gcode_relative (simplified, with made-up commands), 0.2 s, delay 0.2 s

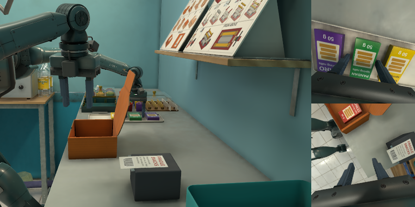R 450 -200 213, -1 14 -99, 100 -2 -1, 50. L 492 489 23, 0 0 -100, -97 -24 0, 72. Base. Camera 706 -924 361, -8 98 -19, 100 9 4

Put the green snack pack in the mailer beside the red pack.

T2 G91 G1 X0.0 Y0.0 Z0.0 A0.0 B0.0 C0.0 S66.8
